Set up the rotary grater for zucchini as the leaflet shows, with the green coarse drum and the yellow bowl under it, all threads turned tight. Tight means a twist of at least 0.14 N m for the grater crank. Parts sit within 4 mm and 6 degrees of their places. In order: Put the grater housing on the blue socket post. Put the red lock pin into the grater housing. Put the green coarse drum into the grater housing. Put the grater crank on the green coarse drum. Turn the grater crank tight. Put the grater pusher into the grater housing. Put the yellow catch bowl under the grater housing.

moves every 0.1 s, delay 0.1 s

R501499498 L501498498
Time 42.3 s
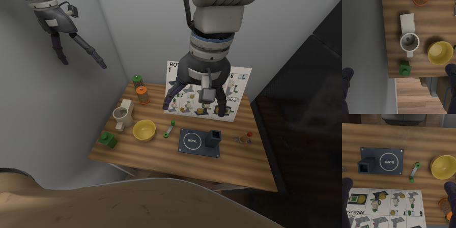C555 R514557296500600500401500515126t500426646i500574647e564479271 L421553345500600500599500485126t500575646i500426647e443480292

R501496498e500502504 L501496498e499501504
R501489499e500501510 L501489498e501499508
R501481499e500496513 L501481499e502493510
R501476499e498490511 L501475499e499486507
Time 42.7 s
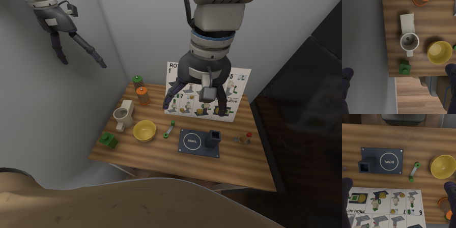C555 R514556296500600500401500515126t500426646i500574647e564482273 L421553345500600500599500485126t500575646i500426647e443483293

R501473498e497484505 L501473498e495481503
R501474497e497480500 L501473497e494479501
R501476497e498479500 L501475497e496479501
R501482498e500482502 L501482498e500482503
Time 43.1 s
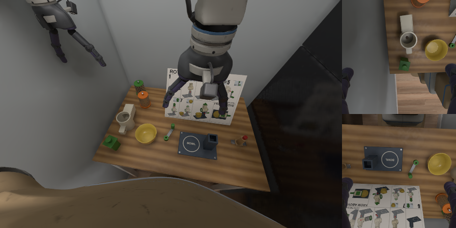C555 R514555296500600500401500515126t500426646i500574647e564485275 L422551345500600500599500485126t500575646i500426647e443484295

R501490499e500488504 L501490499e501489504
hold
hold
hold
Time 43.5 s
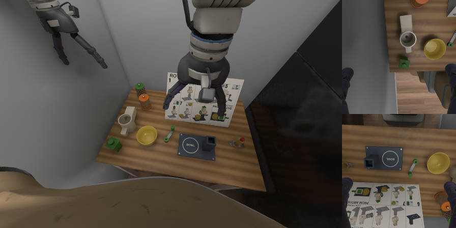C555 R514557296500600500401500515126t500426646i500574647e564485276 L421554346500600500599500485126t500575646i500426647e444484296

hold
hold
B497502494
B491506481
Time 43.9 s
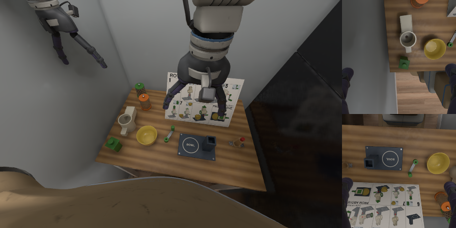C555 R514557296500600500401500515126t500426646i500574647e564485276 L422553346500600500599500485126t500575646i500426647e444484295

B484512464
B477518449
B471522438
B469524432
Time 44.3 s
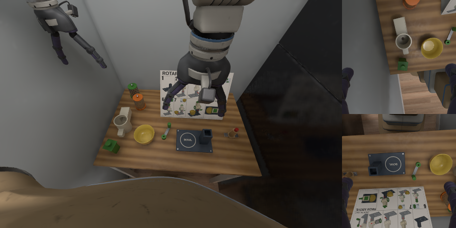C555 R514557296500600500401500515126t500426646i500574647e564485278 L421553345500600500599500485126t500575646i500426647e443484295

B469524432
B471522436
B475519446
B482514461
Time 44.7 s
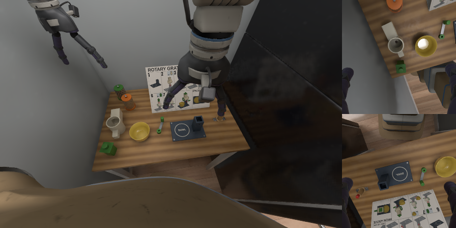C555 R514557297500600500401500515126t500426646i500574647e564485279 L422553346500600500599500485126t500575646i500426647e444484296

B489508477
hold
hold
hold
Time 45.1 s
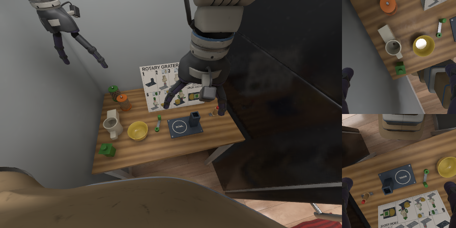C555 R515557297500600500401500515126t500426646i500574647e565485277 L422553346500600500599500485126t500575646i500426647e444484296

hold
hold
R509506507503500499500t500512500i500488500e505498499 L498512498499498500500t500488500i500512500e498504504
R519514518506500498500e511496497 L496528499498495499500e498508508
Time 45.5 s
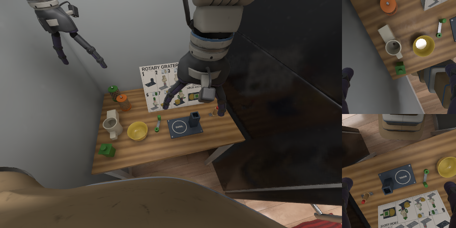C555 R515558298501600501401501515126t500428647i500571647e565484276 L421555346500600499599500486126t500572646i500429647e444484296

R528520527508499497500t500511499i500489499e514495496 L494542500496492499500t500489500i500511500e497515513
R532524532510499497500t500507499i500490499e514499499 L492550500496490500500t500493499i500510499e496522519
R534525534511499497500t500506500i500489500e515506505 L490555499496490500500t500494500i500511500
R535527535511499497500t500506500i500488500e516512510 L490557499496490500500t500495500i500511500
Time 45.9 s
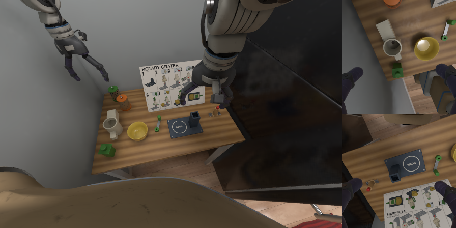C555 R526567310505599512401503515100t500441646i500557646e569483275 L418573346502600494600498498101t500559646i500442647e443489300

R535527535512499496500t500506500i500488500 L491556500496490500500t500494500i500505500
R535527536512500496500t500507500i500488500 L492556500496490500500t500493500i500504500
R536527536512500496500t500507500i500488500 L491558499496490500500t500501500i500505500
R535527536512499496500t500508500i500488500 L490556500497490500500t500493501i500519499e481547517
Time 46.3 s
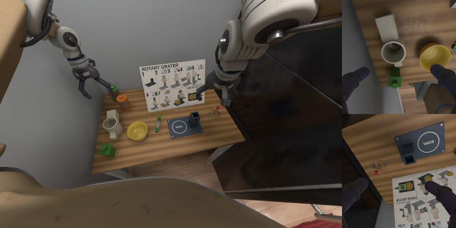C555 R541579326510596527401506515078t500449646i500543647e576489279 L414598346504599486599498512085t500552646i500450647e438504310

R536528536513499495500t500508500i500489500 L489556499497490500500t500498500i500501500e480550514
R536528536513499496500t500508500i500495500 L489552498498491501500t500496500i500501500e480549509
R535527536512499496500t500508500i500496500e517532514 L491544498498493501500t500500499i500491500e479545505
R536528536512499496500t500511500e519538514 L494534498498494501500
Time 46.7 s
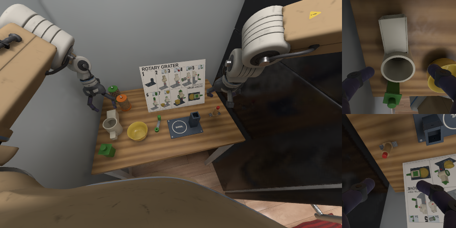C555 R556591342515589543401509514058t500458646i500533647e582498284 L409622346506598482597499526077t500549647i500456647e430524315

R536528536512499496500t500503500i500493499e520540511 L497518498
R533525534512499496500t500510498i500482495e518539508 L499504498
R530522529511500496500t500503499i500496499e515537506
R524517522508500497500t500513498i500488497e510531505 Li500499500
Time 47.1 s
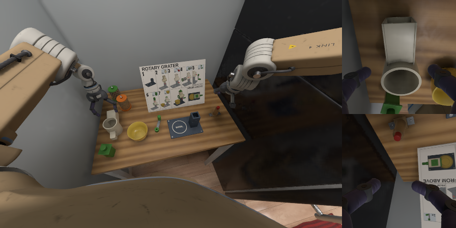C555 R570602358519580556402513515038t500468645i500522644e590513288 L407629346506598480595500530081t500549646i500452646e425533315

R513509512505500498500t500500501i500510503e507519501
R505502503
hold
hold
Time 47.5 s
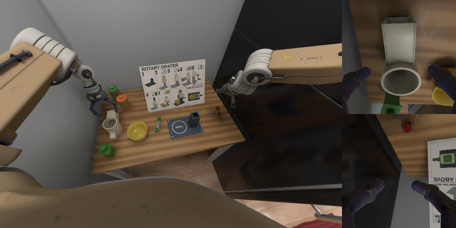C555 R574606363521577561402515516041t500470646i500528647e593521289 L407629346506598481595500530081t500549646i500451647e425533315

hold
R501499499
L502498497
L503497496
hold
